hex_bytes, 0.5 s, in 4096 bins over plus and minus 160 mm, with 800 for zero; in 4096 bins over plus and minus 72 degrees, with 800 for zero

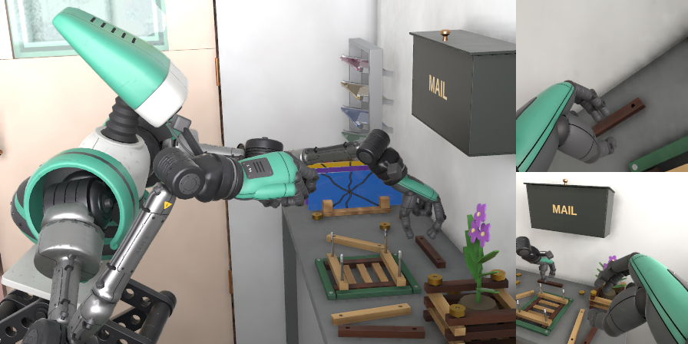R 32 351 1018, 31 71 63, 90 -42 4, 32, tips 15 23 124, 24 70 125, 6 70 125, -10 40 66, -21 39 60. L 331 582 1397, -1 100 -1, -100 -1 -8, 31, tips 15 -24 124, 24 -70 126, 6 -70 125, -10 -40 65, -21 -39 60. Base. Camera 641, -1 29 96, 100 4 0

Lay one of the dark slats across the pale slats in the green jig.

800800800800800800ABD8008008008008008008008008008008008008008008007877848078037EF7FAABA80080080080080080080080080080180380F800800800800800800
